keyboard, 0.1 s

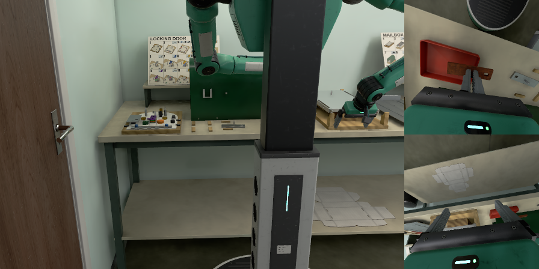R 590 438 1390, -1 81 59, -100 0 -2, 110. L 354 453 1672, -2 100 -1, -99 -2 -14, 5. Base. Camera 532, 0 32 95, 100 1 0

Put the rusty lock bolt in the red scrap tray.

L> d14 f10 w3 e2 x5
